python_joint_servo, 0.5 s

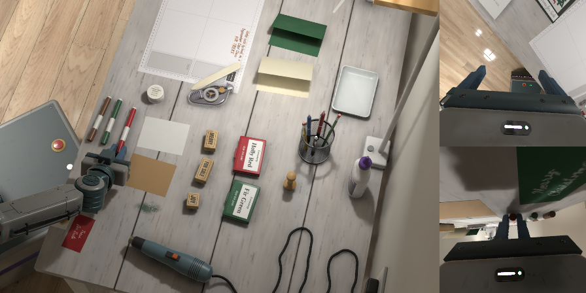R joints -36 32 97 100 -35 87, 303 -319 17, 57 59 -57, -72 70 0, 16. L joints 44 0 60 0 -104 0, 724 240 197, 0 0 -100, 0 -100 0, 110. Torso joints 876. Camera 142 -1138 1698, 21 37 -90, 86 -50 -1
right.servo_j([-0.634, 0.550, 1.701, 1.740, -0.611, 1.512])
right.gripper.move(0.016)
left.servo_j([0.762, 0.000, 1.045, -0.001, -1.806, 0.000])
left.gripper.move(0.110)
torso.move(0.876)

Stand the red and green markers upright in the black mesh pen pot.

right.servo_j([-0.631, 0.578, 1.788, 1.636, -0.600, 1.659])
right.gripper.move(0.008)
left.servo_j([0.762, 0.000, 1.043, -0.001, -1.806, 0.000])
